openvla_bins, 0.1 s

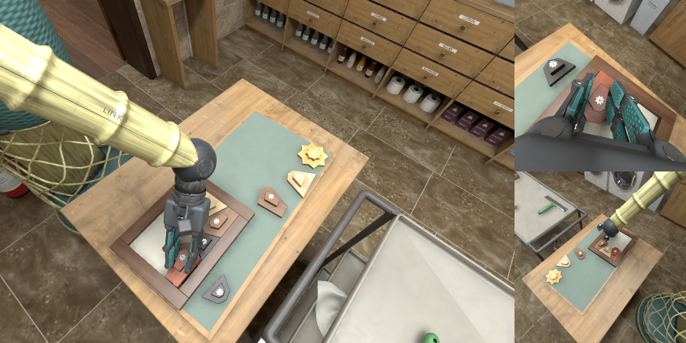R -168 191 576, -20 92 33, -97 -23 6, 31. Camera 676, 7 -52 -85

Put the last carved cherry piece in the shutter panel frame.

128 129 130 128 128 128 2
